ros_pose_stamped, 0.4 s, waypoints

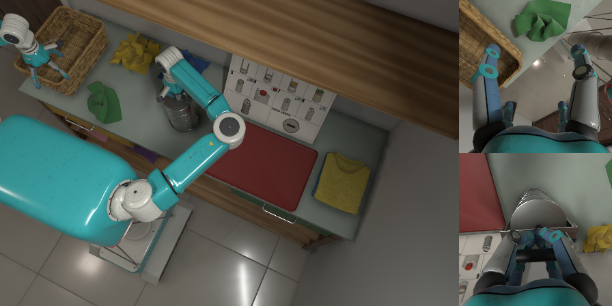R 456 -148 223, 0 4 -100, 76 65 3, 0, tips 0 -5 122, 6 0 122, 0 6 121, -6 0 122. L 337 298 275, 0 0 -100, 0 -100 0, 126, tips 0 73 123, 73 0 123, 0 -73 123, -73 0 123. Base. Camera -44 -583 1330, 31 14 -94, 40 -92 0
right_pose: {position: {x: 0.4560, y: -0.1476, z: 0.2225}, orientation: {x: -0.417, y: -0.909, z: -0.019, w: 0.011}}
right_gripper: {position: 0.0000}
right_thumb: {thumb_x: 0.0000, thumb_y: -0.0050, thumb_z: 0.1220}
right_index: {index_x: 0.0058, index_y: 0.0000, index_z: 0.1219}
right_middle: {middle_x: 0.0000, middle_y: 0.0056, middle_z: 0.1213}
right_ring: {ring_x: -0.0057, ring_y: 0.0000, ring_z: 0.1220}
left_pose: {position: {x: 0.3373, y: 0.2984, z: 0.2752}, orientation: {x: 1.000, y: 0.002, z: -0.002, w: 0.002}}
left_gripper: {position: 0.1261}
left_thumb: {thumb_x: 0.0000, thumb_y: 0.0727, thumb_z: 0.1231}
left_index: {index_x: 0.0728, index_y: 0.0000, index_z: 0.1231}
left_middle: {middle_x: 0.0000, middle_y: -0.0728, middle_z: 0.1231}
left_ring: {ring_x: -0.0728, ring_y: 0.0000, ring_z: 0.1231}
base: {forward: 0.0000, left: 0.0000, turn_left: 0.000}

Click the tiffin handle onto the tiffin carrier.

right_pose: {position: {x: 0.4563, y: -0.1466, z: 0.2218}, orientation: {x: -0.417, y: -0.909, z: -0.018, w: 0.014}}
right_thumb: {thumb_x: 0.0000, thumb_y: 0.0272, thumb_z: 0.0909}
right_index: {index_x: -0.0344, index_y: 0.0000, index_z: 0.0737}
right_middle: {middle_x: 0.0000, middle_y: -0.0336, middle_z: 0.0751}
right_ring: {ring_x: 0.0354, ring_y: 0.0000, ring_z: 0.0729}
left_pose: {position: {x: 0.3385, y: 0.2983, z: 0.2750}, orientation: {x: 1.000, y: 0.002, z: -0.003, w: 0.002}}
